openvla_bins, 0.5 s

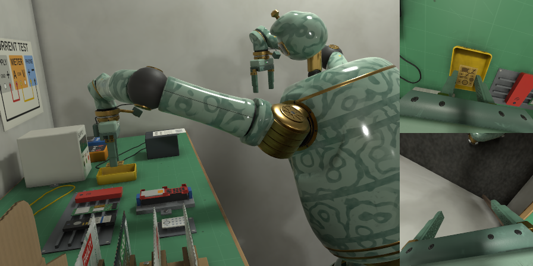R 268 -189 1609, 10 97 20, -66 22 -72, 110. L -250 80 1120, 9 98 20, 12 19 -97, 39. Base. Camera 338, -10 -97 -20

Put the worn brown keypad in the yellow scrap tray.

128 128 128 128 128 128 255 132 151 131 128 130 128 81 128 128 128
